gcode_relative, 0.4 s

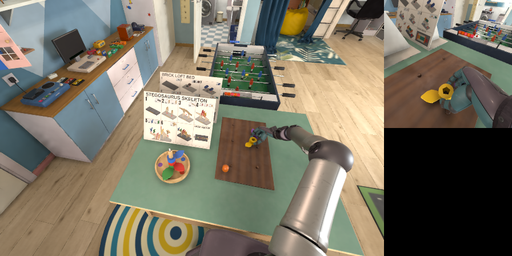R 712 43 38, -24 44 -87, 87 49 0, 22, tips 15 20 124, 16 71 125, 7 43 67, -10 40 60, -21 40 54. Base. Camera 7 170 811, 63 24 -74, 36 -93 0

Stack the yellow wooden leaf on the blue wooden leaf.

G91 G1 X-20.1 Y22.3 Z54.6 A-0.2 B0.3 C-6.6 S7.4
M100 (middle) 0.0 0.0 -3.4
M100 (ring) 0.1 0.9 -1.5
M100 (little) -1.2 0.9 -3.1
